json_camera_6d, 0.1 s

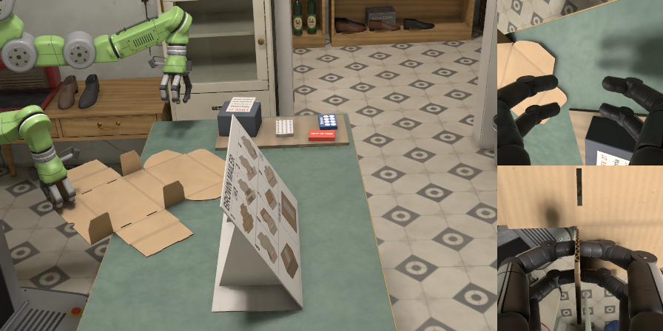R -510 103 1820, 15 83 54, 62 34 -70, 0, tips 19 -9 130, 18 5 129, -18 5 130, -18 -9 130. L -227 -194 2083, -3 98 17, 26 -16 95, 46, tips 18 31 131, 18 -31 131, -18 -31 131, -18 32 131. Base. Camera 949, -6 -87 -49
{"right": {"position": [-0.510, 0.103, 1.820], "rotation": [0.766, -0.440, 0.468, 0.625, 0.342, -0.702], "gripper": 0.000, "thumb": [0.019, -0.009, 0.130], "index": [0.018, 0.005, 0.129], "middle": [-0.018, 0.005, 0.130], "ring": [-0.018, -0.009, 0.130]}, "left": {"position": [-0.227, -0.194, 2.083], "rotation": [-0.965, -0.073, 0.250, 0.259, -0.158, 0.953], "gripper": 0.046, "thumb": [0.018, 0.031, 0.131], "index": [0.018, -0.031, 0.131], "middle": [-0.018, -0.031, 0.131], "ring": [-0.018, 0.032, 0.131]}, "base": [0.000, 0.000, 0.000]}

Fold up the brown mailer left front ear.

{"right": {"position": [-0.506, 0.096, 1.831], "rotation": [0.813, -0.415, 0.409, 0.562, 0.374, -0.737], "gripper": 0.000, "thumb": [0.019, 0.003, 0.122], "index": [0.017, -0.013, 0.116], "middle": [-0.019, -0.017, 0.112], "ring": [-0.019, 0.012, 0.115]}, "left": {"position": [-0.227, -0.194, 2.083], "rotation": [-0.965, -0.072, 0.250, 0.259, -0.157, 0.953], "gripper": 0.046, "thumb": [0.018, 0.031, 0.131], "index": [0.018, -0.032, 0.131], "middle": [-0.018, -0.031, 0.130], "ring": [-0.018, 0.032, 0.131]}, "base": [0.000, 0.000, 0.000]}
